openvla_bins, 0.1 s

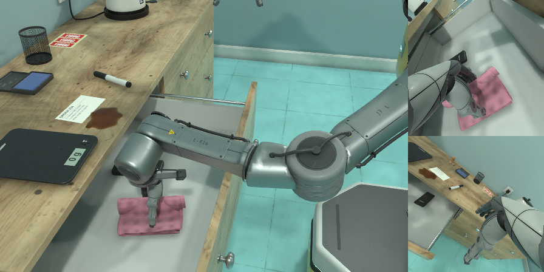R 95 -379 1194, 1 82 57, -97 -12 19, 104, tips 9 -10 133, 25 112 135, 7 113 135, -11 113 131. L -120 182 1035, 1 90 44, 5 43 -90, 67, tips 12 -10 134, 24 -90 136, 7 -95 135, -11 -110 132. Camera 767, -1 -82 -57

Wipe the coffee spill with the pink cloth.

128 128 128 128 128 128 255 128 128 128 128 128 128 128 128 128 128 128 128 128 129 128 128 128 128 98 129 125 128 128 130 128 128 130 128 128 129 128
